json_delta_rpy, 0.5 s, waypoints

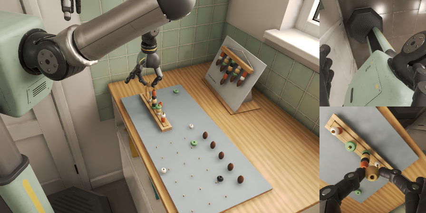R 369 -373 173, 0 3 -100, -4 100 3, 19, tips 0 -20 145, 23 89 140, 0 17 146, -23 81 144. L 226 -169 481, -22 3 -98, -82 -55 16, 126, tips 0 76 145, 23 -74 147, 0 -74 147, -23 -74 147. Camera -411 -705 728, 73 27 -63, 35 -94 1

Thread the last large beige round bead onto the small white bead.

{"right": {"position": {"x": 46.6, "y": 18.3, "z": -30.2}, "rotation": {"roll": 0.1, "pitch": 0.1, "yaw": 21.4}, "grip": 0.04, "thumb": {"thumb_x": 0.0, "thumb_y": 3.0, "thumb_z": -1.0}, "index": {"index_x": 0.0, "index_y": -3.7, "index_z": 1.4}, "middle": {"middle_x": 0.0, "middle_y": -4.5, "middle_z": -1.0}, "ring": {"ring_x": 0.0, "ring_y": 4.6, "ring_z": -2.6}}, "left": {"position": {"x": 0.7, "y": 0.3, "z": -0.1}}}
